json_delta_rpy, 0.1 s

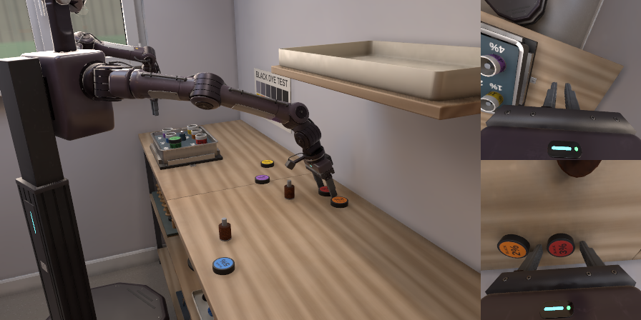R 528 -709 17, 30 -16 -94, 47 88 0, 75. L 585 300 147, 0 0 -100, 24 97 0, 15. Base. Camera -580 -1382 587, 68 65 -33, 68 -73 -6

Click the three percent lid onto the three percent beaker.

{"right": {"position": {"x": 0.0, "y": -0.3, "z": -1.0}, "grip": 0.32}}
